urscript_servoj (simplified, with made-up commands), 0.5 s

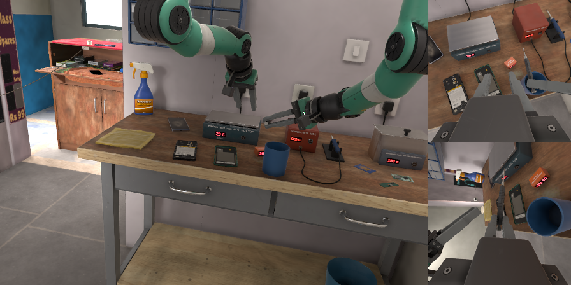R joints -14 -15 75 83 -40 -21, 241 22 158, 44 77 -45, -16 -43 -89, 10. L joints -29 -24 112 -12 -51 23, 268 95 193, 60 -15 -79, -20 -98 3, 36. Torso joints 572. Base. Camera -703 37 447, 92 14 -37, 18 -98 8
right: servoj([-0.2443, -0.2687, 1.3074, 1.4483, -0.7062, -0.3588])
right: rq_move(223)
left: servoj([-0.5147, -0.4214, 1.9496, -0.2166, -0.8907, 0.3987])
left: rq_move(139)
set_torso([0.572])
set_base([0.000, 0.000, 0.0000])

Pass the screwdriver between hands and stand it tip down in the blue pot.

right: servoj([-0.1764, -0.3091, 1.3753, 1.4383, -0.7724, 0.0853])
right: rq_move(255)
left: servoj([-0.5121, -0.4314, 1.9534, -0.2847, -0.9032, 0.3420])
